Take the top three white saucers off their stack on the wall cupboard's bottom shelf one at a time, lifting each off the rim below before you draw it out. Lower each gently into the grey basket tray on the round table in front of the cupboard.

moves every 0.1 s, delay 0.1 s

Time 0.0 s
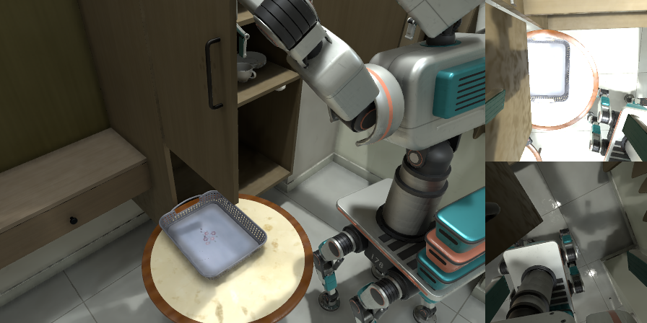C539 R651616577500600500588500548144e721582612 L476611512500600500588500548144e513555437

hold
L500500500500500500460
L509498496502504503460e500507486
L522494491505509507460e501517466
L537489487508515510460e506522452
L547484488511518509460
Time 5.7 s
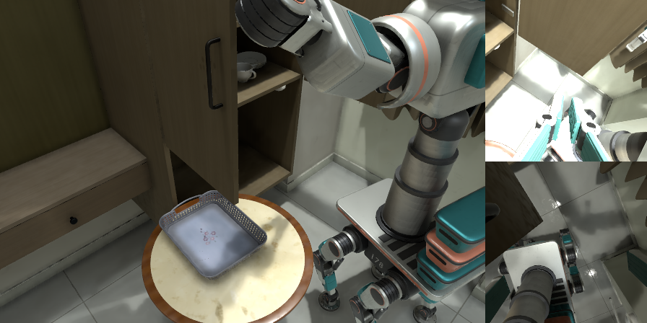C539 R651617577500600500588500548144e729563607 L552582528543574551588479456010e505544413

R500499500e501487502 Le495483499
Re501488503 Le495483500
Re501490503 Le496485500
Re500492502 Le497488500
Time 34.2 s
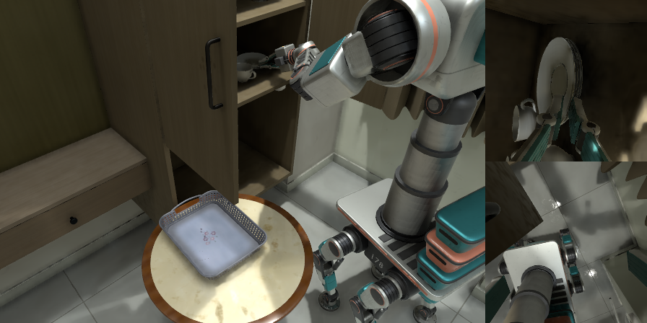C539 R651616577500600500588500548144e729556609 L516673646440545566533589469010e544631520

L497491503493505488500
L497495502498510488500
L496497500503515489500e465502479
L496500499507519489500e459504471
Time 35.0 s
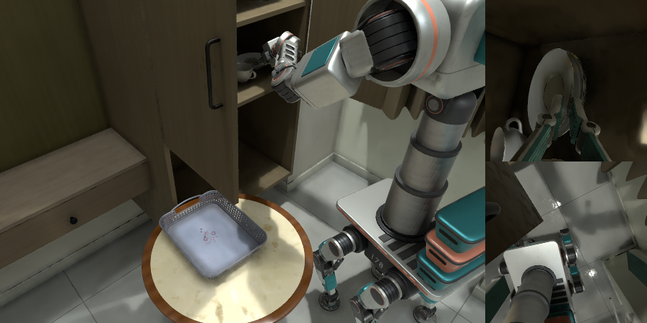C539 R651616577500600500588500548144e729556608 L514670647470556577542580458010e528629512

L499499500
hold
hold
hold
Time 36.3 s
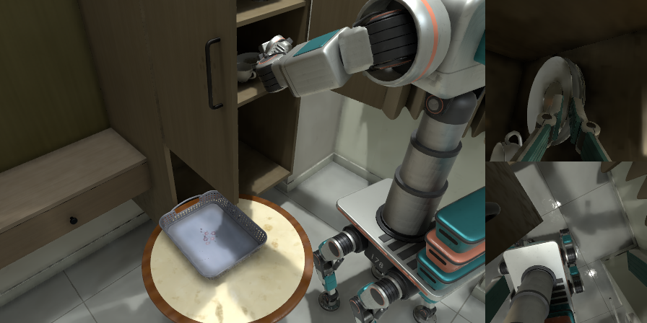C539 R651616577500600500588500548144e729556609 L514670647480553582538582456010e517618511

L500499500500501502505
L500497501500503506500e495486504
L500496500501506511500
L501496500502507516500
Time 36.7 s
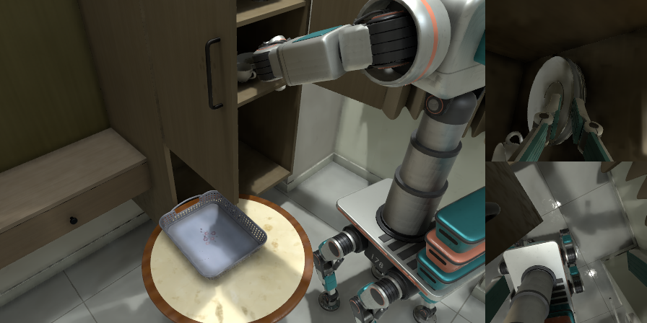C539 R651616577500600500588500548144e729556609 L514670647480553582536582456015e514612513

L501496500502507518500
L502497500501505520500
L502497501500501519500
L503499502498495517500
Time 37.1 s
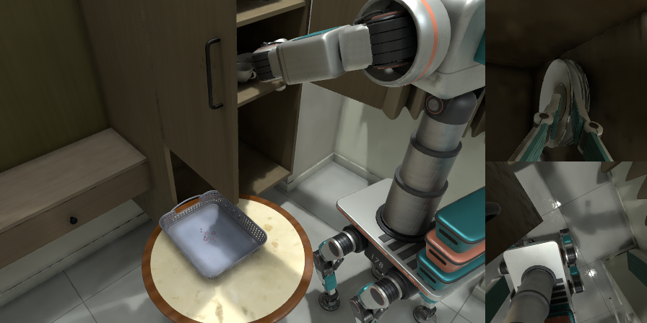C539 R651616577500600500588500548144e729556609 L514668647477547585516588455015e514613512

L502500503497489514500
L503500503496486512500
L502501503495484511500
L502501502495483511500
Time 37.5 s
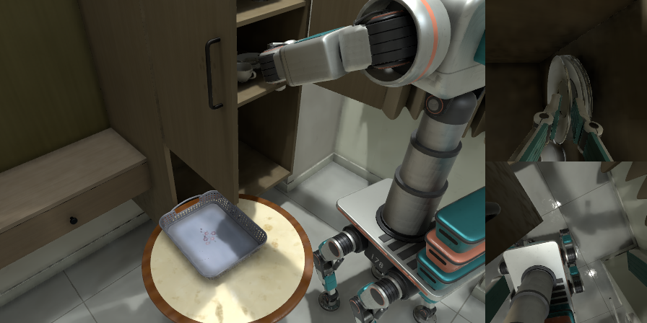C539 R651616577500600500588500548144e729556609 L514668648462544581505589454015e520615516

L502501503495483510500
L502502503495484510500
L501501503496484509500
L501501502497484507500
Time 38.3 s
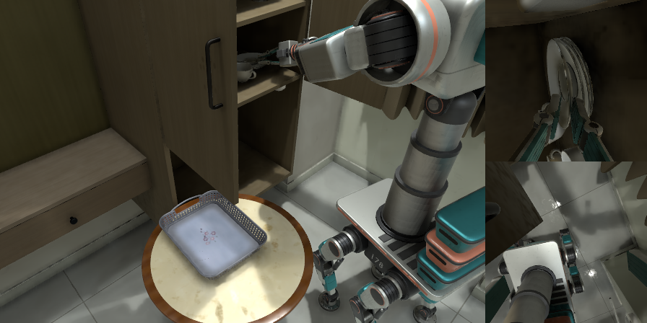C539 R651616577500600500588500548144e729556609 L515669649429541558508586449015e549616532

L499498500508491493500
L499498500505495495500
hold
hold
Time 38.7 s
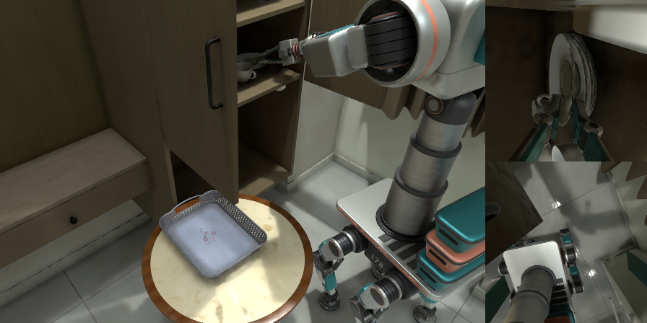C539 R651616577500600500588500548144e729556608 L515669649426542553521589459015e556613536

hold
hold
hold
L500500500503497498500
L500500499507495496500e504495503
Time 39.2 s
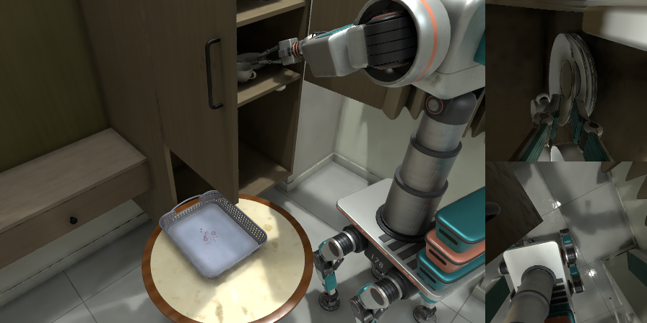C539 R651616577500600500588500548144e729556608 L515668649426542553522589459015e555613536

L500499499511493493500
L500499499513493491500
L498500499515496489500
L497501499515501488500
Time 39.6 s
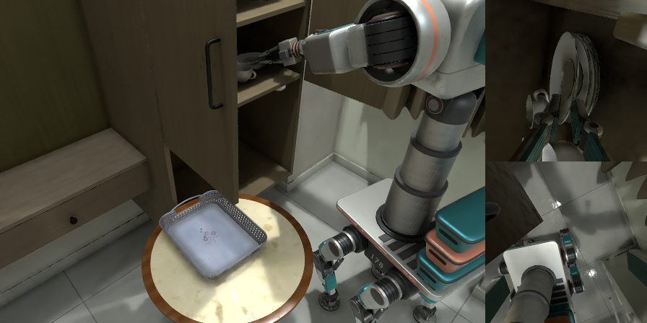C539 R651616577500600500588500548144e729556609 L515668649426542553531591472015e556612536

L496501498513508489500
L496501498510513491500
L497500498506516493500
L498500499502517496500
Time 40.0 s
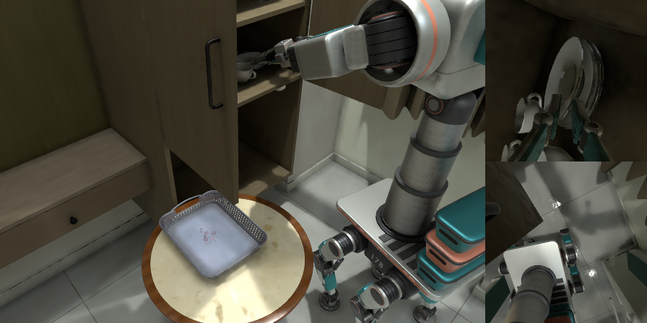C539 R651616577500600500588500548144e729556608 L514669649436542564540590481015e541615530

L499499500498516501500
L499498501494513507500
L500498502490511510500
L500498502489510511500
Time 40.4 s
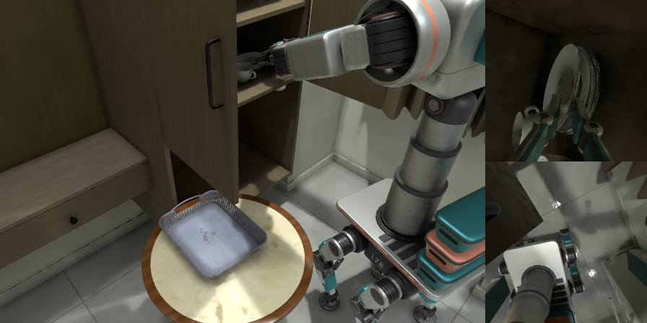C539 R651616577500600500588500548144e729556608 L513668649446543572535590473015e529614524

L500499502491507508500
L500499501
hold
hold
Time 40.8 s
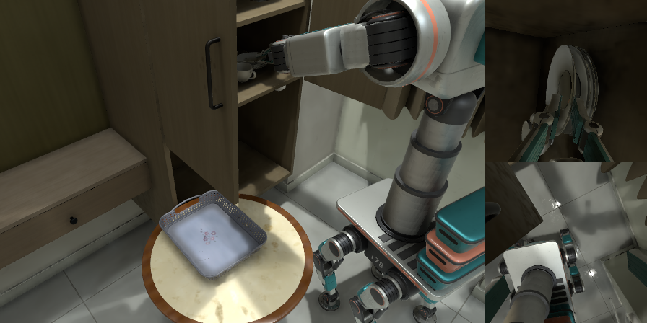C539 R651616577500600500588500548144e729556609 L513668649448545572525589462015e528612524

hold
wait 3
L500500500500500500485
hold
hold
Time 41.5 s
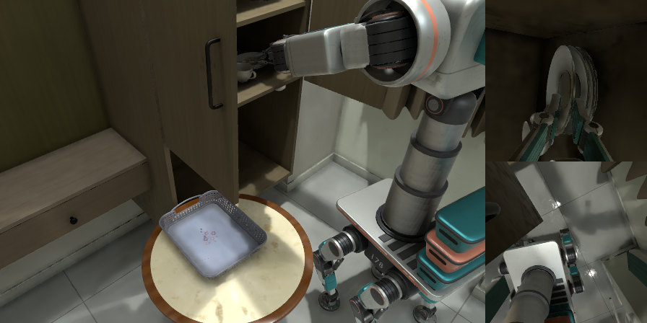C539 R651616577500600500588500548144e729556609 L513668649448545572525589462015e528612524

hold
hold
hold
hold
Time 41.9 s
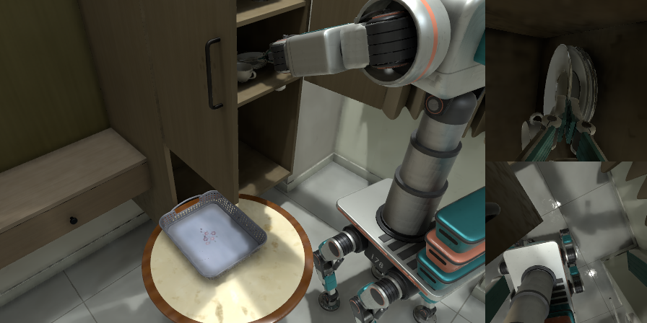C539 R651616577500600500588500548144e729556609 L513668649448546572525589462001e528612524

hold
L500499499501500501500
L501498499503500502500
L501498499505500503500
L501498499508500505500
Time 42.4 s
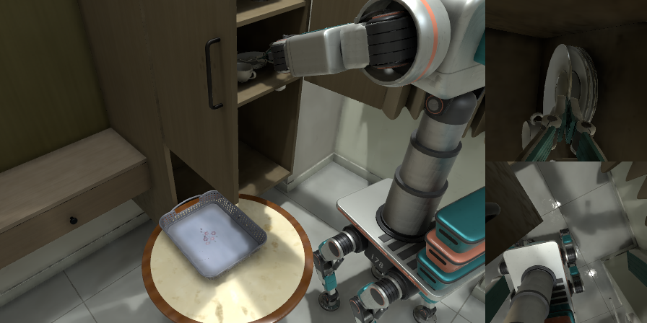C539 R651616577500600500588500548144e729556609 L513668649448545572525589462001e528612524

L501497498509500506500
L502495497511500507500e501509495
L502491497511500506500
L502487497510500506500
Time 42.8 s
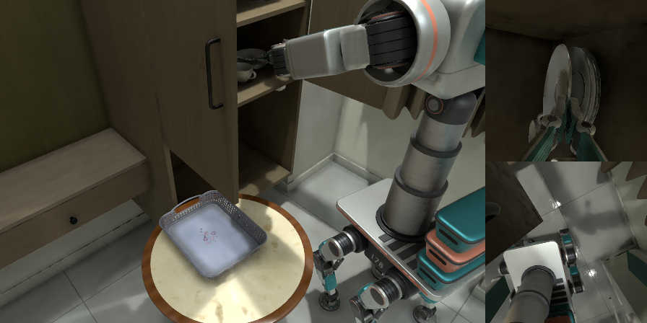C539 R651616577500600500588500548144e729556609 L514667649446536576520593470001e528615523

L502485497508500505500
hold
hold
hold
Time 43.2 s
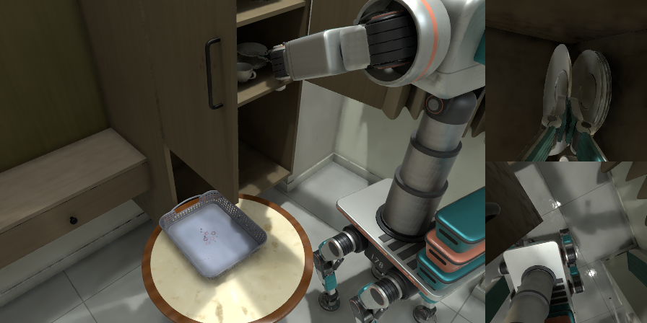C539 R651616577500600500588500548144e729556609 L514663648444525579514597479001e527616521

hold
L502489499500499500500
L504479496
L509470483500502500500
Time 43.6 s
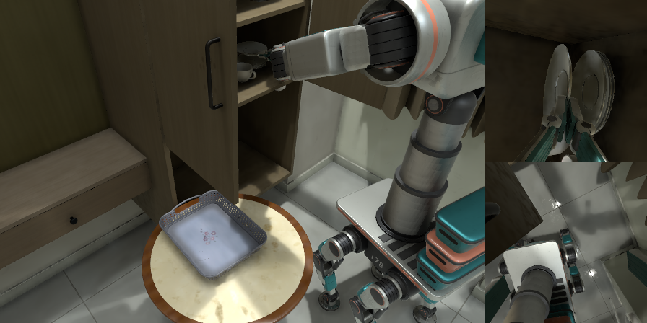C539 R651616577500600500588500548144e729556609 L515662647444525579514597480001e527616521

L514469467500507500500e457491469
L520476450501511501500e449495455
L525484440503513502500e452499449
L531494436503512502500e462506449
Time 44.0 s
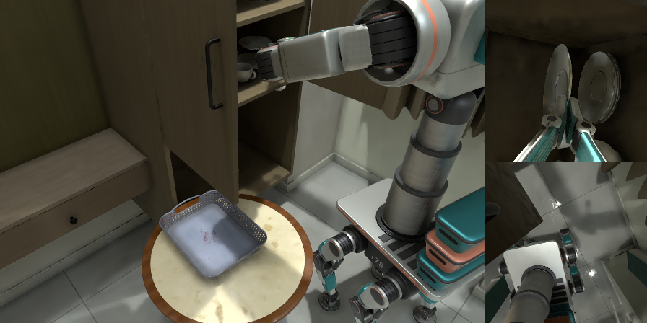C539 R651616577500600500588500548144e729556609 L519653637450525583513597478001e516614514

L535502437504510502500e473512453
L538507438504508502500e483517459
L540512440e492522464
L541517441503502501500e501528468
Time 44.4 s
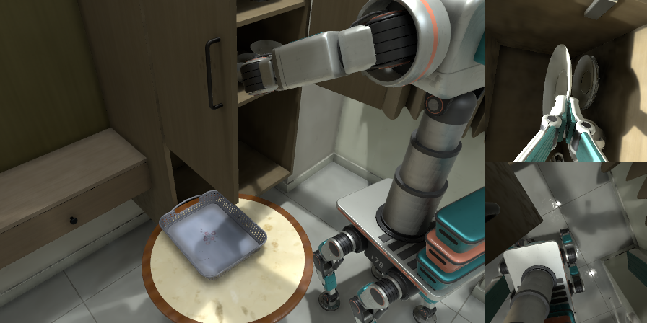C539 R651616577500600500588500548144e729556608 L530653616459522588509598480001e505616498

L540520442502499501500e509533472
L538525442502496501500e517539474
L535529442501492501500e525545475
L531533441501488500500e535551474
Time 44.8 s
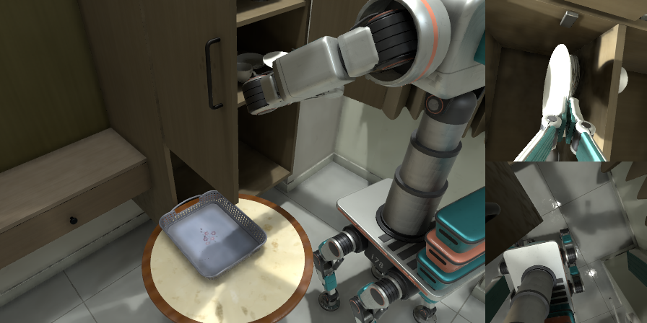C539 R651616577500600500588500548144e729556609 L542660597458520588508598482001e506626488

L526535441500483500500e543554472
L517536441500479499500e549554469
L507536442499476499500e552550467
L495536444498475498500e548542464
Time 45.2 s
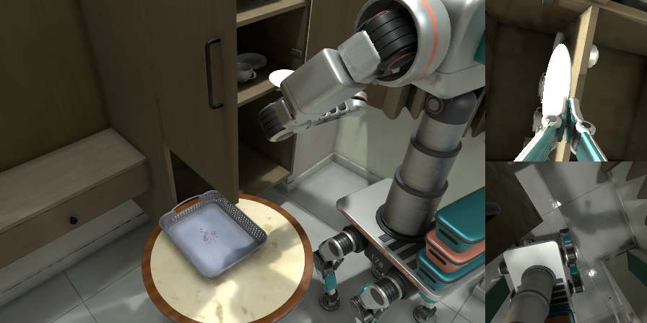C539 R651616577500600500588500548144e729556609 L550671579442521579512598484001e518642480

L485535445496475497500e541533463
L474533446495476495500e530523461
L466532446495477493500e519515460
L458530447495479492500
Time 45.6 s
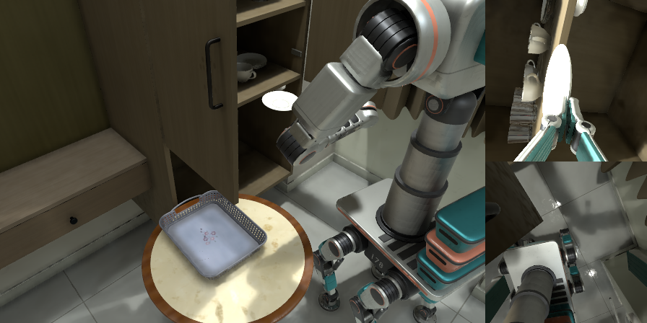C539 R651616577500600500588500548144e729556609 L545682561424527559521596484001e531654468

L454527447496482492500
L452522447496484493500
L452518446497485494500e486492458
L453513445498486495500
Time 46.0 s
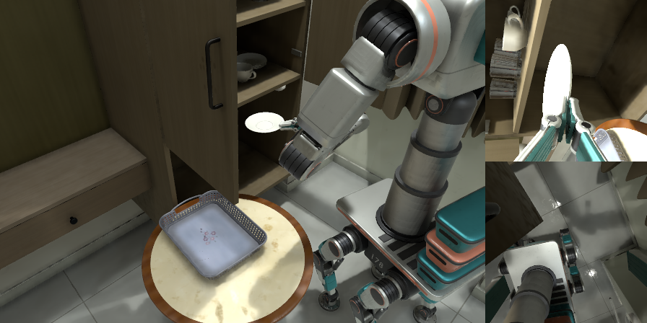C539 R651616577500600500588500548144e729556609 L530690544417537541533593484001e532655454

L453510444498486496500
L454506443499487498500
L455504441499488499500e483480458
L457502441500489500500e480475459
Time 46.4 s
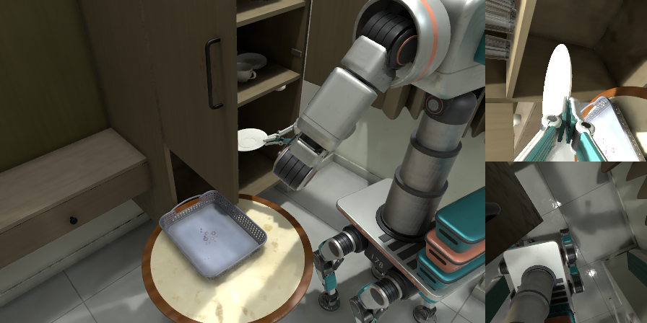C539 R651616577500600500588500548144e729556609 L514694526414542528541591488001e527651440

L457502440500491501500
L457503441500493501500
L457505441500496502500
L457509443500500503500e470455467
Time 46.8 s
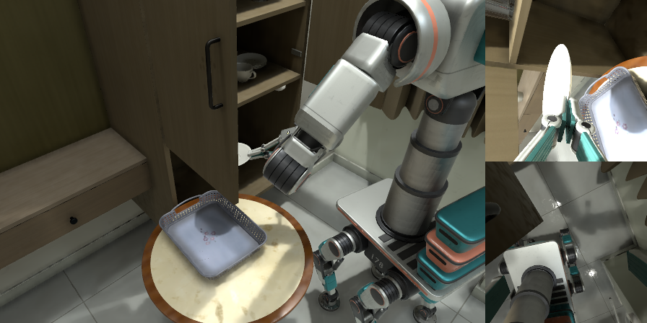C539 R651616577500600500588500548144e729556609 L500695507412543519542590492001e519642426

L457513444501503505500e470453473
L457521448501506506500
L458529451501507507500
L461539459501509507500
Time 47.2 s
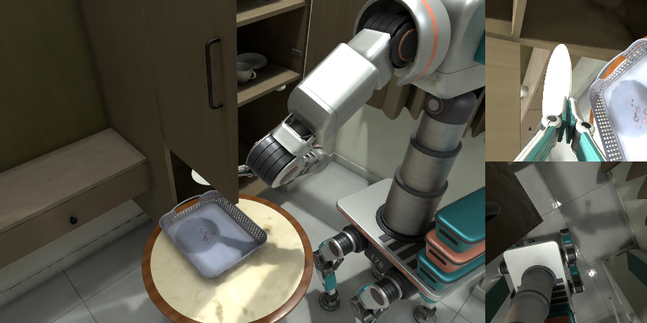C539 R651616577500600500588500548144e729556609 L486700489410538523537593491001e510627416

L466549465501510506500
L472558474501510504500
L478564481500508501500e510522513
L483565489498506497500
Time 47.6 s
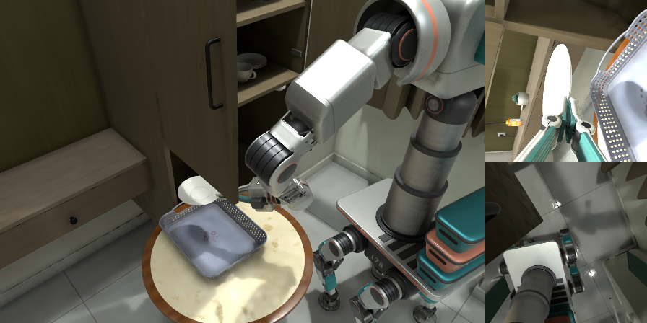C539 R651616577500600500588500548144e729556609 L474716478411531534529595489001e509624415

L486563495497504494500
L488558499496502491500
L490553501496500490500
L492545502496500490500
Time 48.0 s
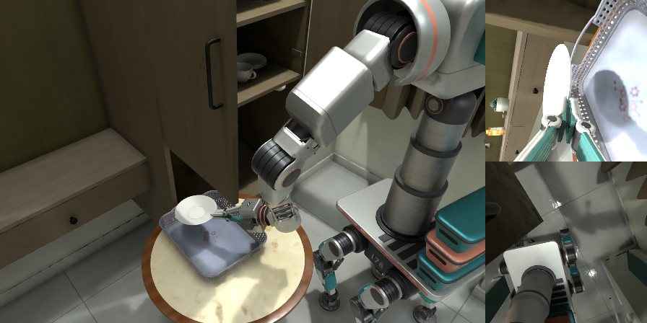C539 R651616577500600500588500548144e729556609 L469736477415537537534593485001e513633421

L494536502496499492500
L497523501
hold
L500504500500500499500
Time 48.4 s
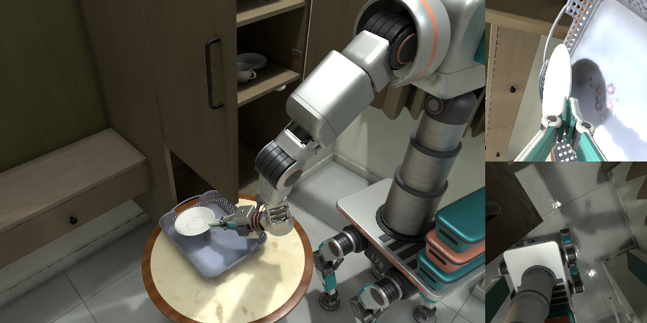C539 R651616577500600500588500548144e729556609 L467748477419546535542589482001e515638426

L500500500
hold
hold
hold
L500505500499500499500
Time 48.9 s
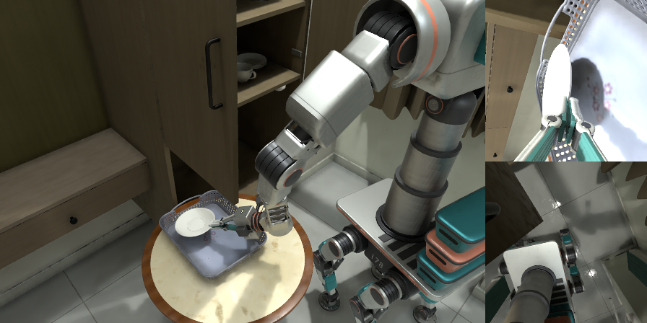C539 R651616577500600500588500548144e729556609 L467748477419547535543588482001e515638427

L500510501498501496500
L500515501497501494500
L500516501497501493500
L501516500497500494500
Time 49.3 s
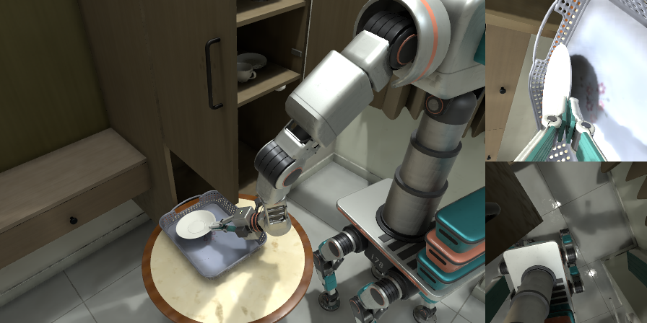C539 R651616577500600500588500548144e729556609 L467752477422551535547586479001e515638428

L502516499498500495500
L503515499498500495500e499502509
L502514499498500496500e499502509
L502514500498500495500e498501508
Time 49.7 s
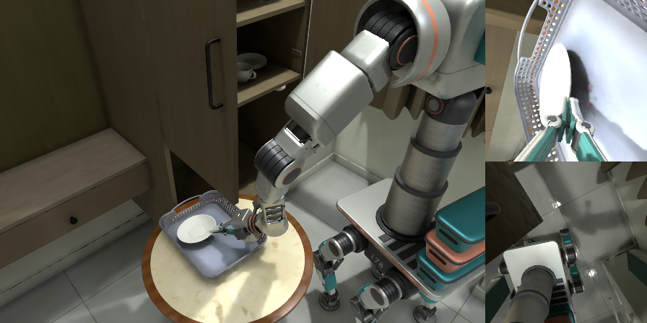C539 R651616577500600500588500548144e729556609 L468757477425557534552582477000e515639430

L502513499498500495500e500502506
L502511499e500501503
hold
hold
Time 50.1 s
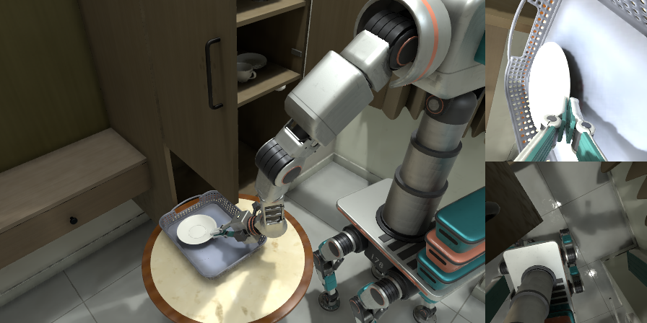C539 R651616577500600500588500548144e729556609 L468760477426559533554581476001e515640432

hold
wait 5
L501502500498500497510
L501502500498500497509
hold
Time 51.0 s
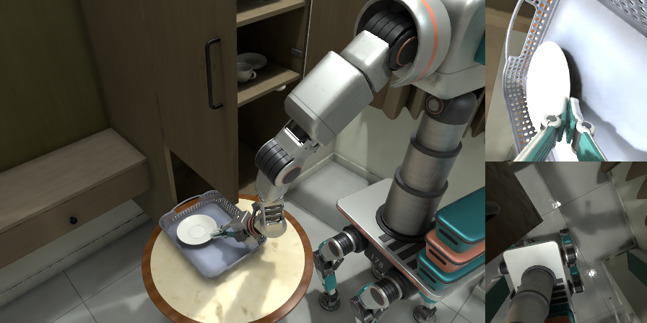C539 R651616577500600500588500548144e729556609 L468760477427560533555580476001e515640432

L501502499499500498500
hold
hold
hold
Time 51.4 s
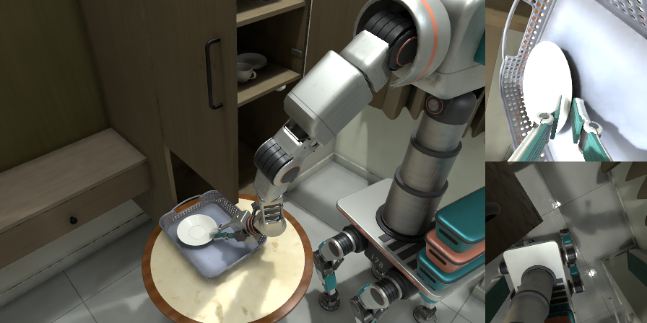C539 R651616577500600500588500548144e729556609 L468761477428561532556579475015e514640432

hold
L502499500
L506495498
L511488495
L515477493501500502500
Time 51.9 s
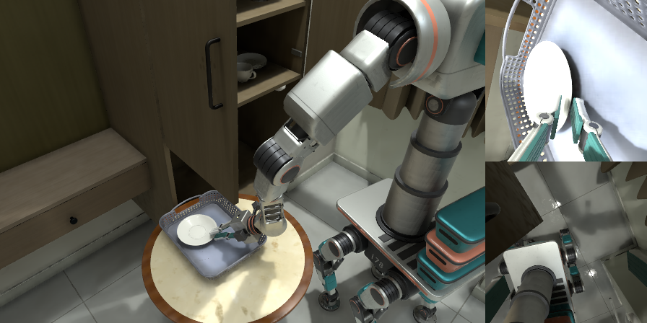C539 R651616577500600500588500548144e729556609 L469760477428562532556579475015e514639432

L516466493502500504500
L516455495503500506500
L519450502504500508500
L529454515504500509500e499490486
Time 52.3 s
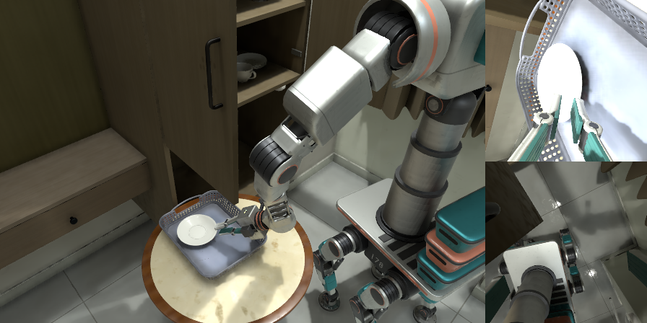C539 R651616577500600500588500548144e729556609 L475749474426558533553581476015e511634425

L539461529504500510500e508505496
L546467540503500510500
L548470545502500509500
L547470548502500508500
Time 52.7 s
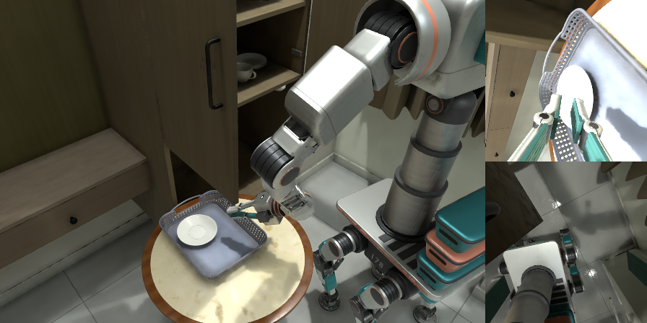C539 R651616577500600500588500548144e729556609 L487736483420550535545587479015e512632422

L545470550502500507500
L542470551501500506500e520524515
L540469552500501505500e518523519
L537468554500502504500e516521522
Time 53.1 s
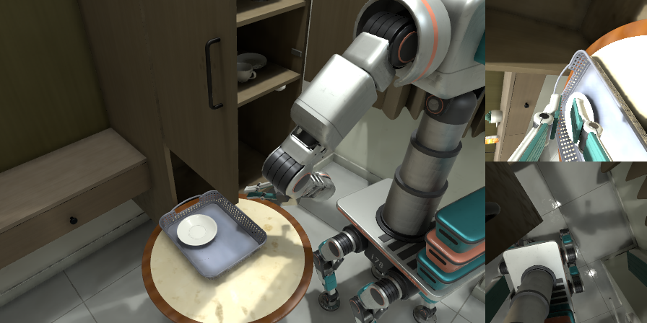C539 R651616577500600500588500548144e729556609 L501727499417543535539590481015e519640424

L535467555500502503500e515520523
L532466556500503502500
L529465557499503502500
L526465558499504501500
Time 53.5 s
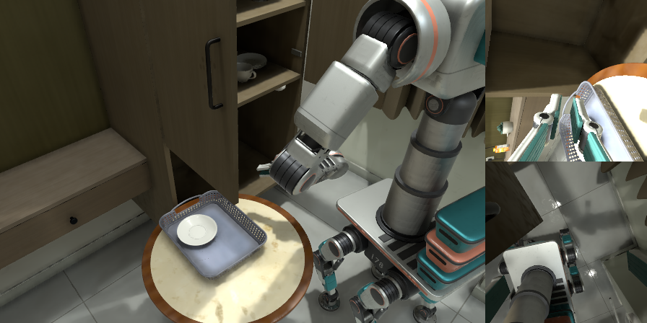C539 R651616577500600500588500548144e729556609 L513716517417541537536591479015e524647432

L524465559499505500500
L522464559498506500500e505510536
L520463560498506499500e502507539
L517463560498507499500
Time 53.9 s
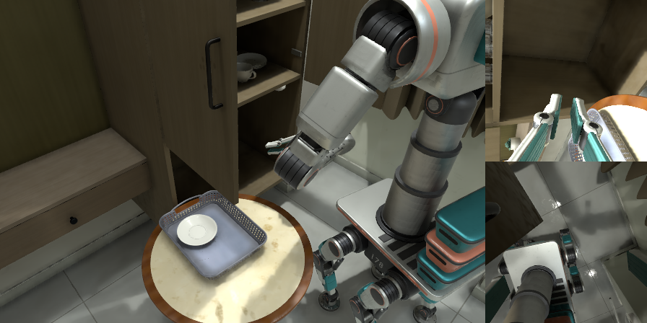C539 R651616577500600500588500548144e729556609 L521704535418541540534591476015e528652442

L515462561499508498500
L512462561499509498500
L510461561499510497500
L507462561498511497500e488490543
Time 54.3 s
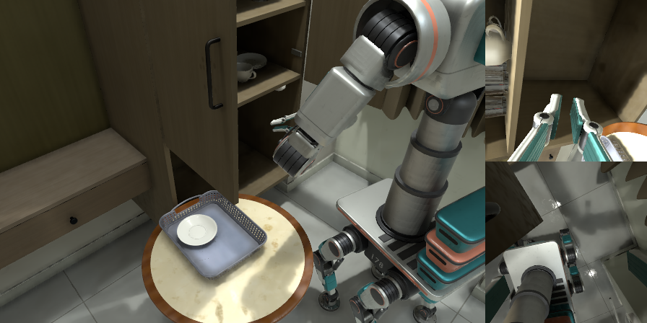C539 R651616577500600500588500548144e729556609 L526692555423544546534590471015e528653455

L505462561498512497500e485486543
L503462562499512496500e483482544
L502462562499512496500e483480543
L500463563499512496500
